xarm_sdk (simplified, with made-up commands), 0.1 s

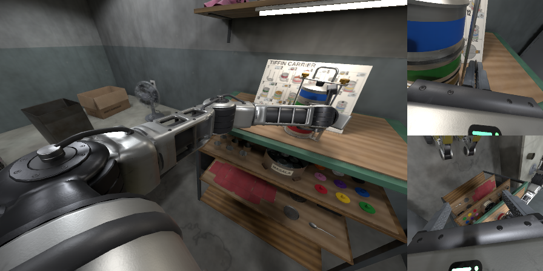R 222 -260 1142, 11 52 -85, -13 85 50, 110. L 768 91 982, 95 -9 -30, -9 -100 2, 4. Base. Head 49 35. Camera 98 66 1224, 54 61 -58, 75 -66 0
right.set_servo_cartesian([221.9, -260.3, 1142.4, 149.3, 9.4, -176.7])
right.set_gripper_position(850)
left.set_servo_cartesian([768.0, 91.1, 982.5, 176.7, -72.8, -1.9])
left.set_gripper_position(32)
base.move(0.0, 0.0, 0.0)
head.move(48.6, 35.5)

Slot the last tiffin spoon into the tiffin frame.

right.set_servo_cartesian([222.2, -260.3, 1142.4, 149.3, 9.3, -176.7])
left.set_servo_cartesian([769.3, 91.1, 981.5, 176.6, -72.7, -1.8])
left.set_gripper_position(147)
base.move(0.1, 0.0, 0.0)
head.move(48.5, 35.5)
